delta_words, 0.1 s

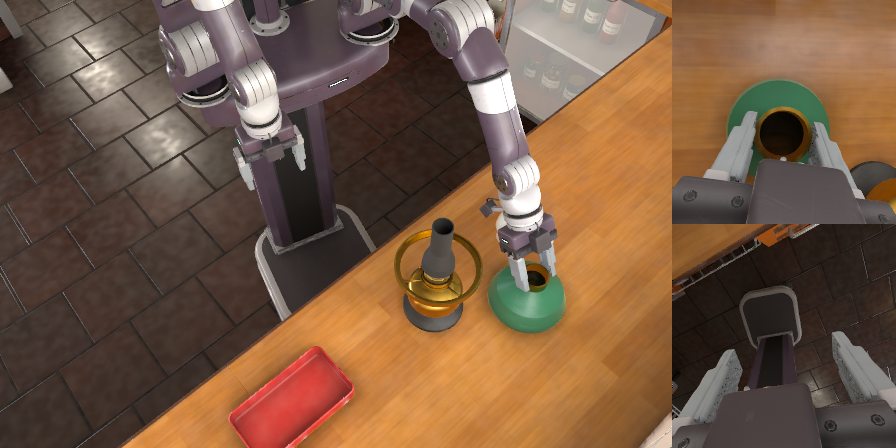R -181 862 723, 0 100 0, -91 0 -41, 94. L 310 1023 565, 24 87 -44, -87 0 -49, 53. Base. Camera 2021, -6 82 57, 100 7 0

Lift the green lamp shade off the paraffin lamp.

R right 0 tipaway 0 L down 1 tipaway 0 open 19 B500500500
